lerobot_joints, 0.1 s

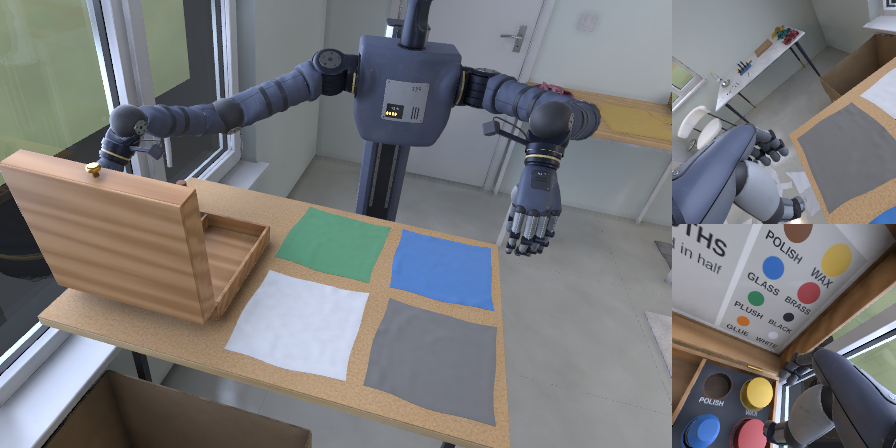R joints 58 53 -17 48 40 -71 5, 618 -663 956, 0 0 -100, 87 -49 0, 57, tips 15 11 125, 24 84 126, 6 82 126, -10 41 66, -21 39 60. L joints 97 31 -80 70 74 -72 29, 702 160 1083, 0 0 -100, -98 21 0, 56, tips 15 -12 124, 21 -82 126, 4 -82 125, -12 -83 122, -28 -85 109. Torso joints 659. Base. Camera 1401 -194 1569, -81 2 -58, -4 99 9
{"right_j1.pos": 58.4, "right_j2.pos": 53.3, "right_j3.pos": -17.4, "right_j4.pos": 48.4, "right_j5.pos": 40.3, "right_j6.pos": -70.7, "right_j7.pos": 4.7, "right_grip.pos": 59, "right_thumb_x.pos": 15.1, "right_thumb_y.pos": 11.2, "right_thumb_z.pos": 124.6, "right_index_x.pos": 23.7, "right_index_y.pos": 83.8, "right_index_z.pos": 125.7, "right_middle_x.pos": 6.1, "right_middle_y.pos": 81.7, "right_middle_z.pos": 125.6, "right_ring_x.pos": -9.8, "right_ring_y.pos": 40.6, "right_ring_z.pos": 65.6, "right_little_x.pos": -21.5, "right_little_y.pos": 39.0, "right_little_z.pos": 59.7, "left_j1.pos": 97.1, "left_j2.pos": 30.6, "left_j3.pos": -80.1, "left_j4.pos": 70.3, "left_j5.pos": 73.9, "left_j6.pos": -72.0, "left_j7.pos": 28.7, "left_grip.pos": 58, "left_thumb_x.pos": 15.1, "left_thumb_y.pos": -11.5, "left_thumb_z.pos": 124.4, "left_index_x.pos": 21.0, "left_index_y.pos": -82.0, "left_index_z.pos": 125.7, "left_middle_x.pos": 4.1, "left_middle_y.pos": -82.3, "left_middle_z.pos": 125.4, "left_ring_x.pos": -12.4, "left_ring_y.pos": -83.1, "left_ring_z.pos": 121.6, "left_little_x.pos": -27.6, "left_little_y.pos": -84.6, "left_little_z.pos": 109.3, "t1.pos": 659.1, "forward.pos": 0.0, "left.pos": 0.0, "turn_left.pos": 0.0}

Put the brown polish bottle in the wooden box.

{"right_j1.pos": 46.9, "right_j2.pos": 60.0, "right_j3.pos": -14.3, "right_j4.pos": 62.2, "right_j5.pos": 46.2, "right_j6.pos": -73.4, "right_j7.pos": 11.4, "right_grip.pos": 50, "right_thumb_x.pos": 15.0, "right_thumb_y.pos": 14.5, "right_thumb_z.pos": 124.6, "right_index_x.pos": 23.6, "right_index_y.pos": 77.8, "right_index_z.pos": 125.8, "right_middle_x.pos": 6.1, "right_middle_y.pos": 76.6, "right_middle_z.pos": 125.6, "right_ring_x.pos": -9.9, "right_ring_y.pos": 40.6, "right_ring_z.pos": 65.5, "right_little_x.pos": -21.5, "right_little_y.pos": 38.9, "right_little_z.pos": 59.7, "left_j1.pos": 97.0, "left_j2.pos": 30.7, "left_j3.pos": -80.1, "left_j4.pos": 70.5, "left_j5.pos": 73.8, "left_j6.pos": -71.9, "left_j7.pos": 28.8, "left_grip.pos": 58, "left_thumb_x.pos": 15.2, "left_thumb_y.pos": -10.9, "left_thumb_z.pos": 124.4, "left_index_x.pos": 20.9, "left_index_y.pos": -81.7, "left_index_z.pos": 125.2, "left_middle_x.pos": 4.1, "left_middle_y.pos": -82.6, "left_middle_z.pos": 125.4, "left_ring_x.pos": -12.5, "left_ring_y.pos": -82.9, "left_ring_z.pos": 121.6, "left_little_x.pos": -27.4, "left_little_y.pos": -85.3, "left_little_z.pos": 109.4, "t1.pos": 660.1, "forward.pos": 0.0, "left.pos": -0.1, "turn_left.pos": 0.0}
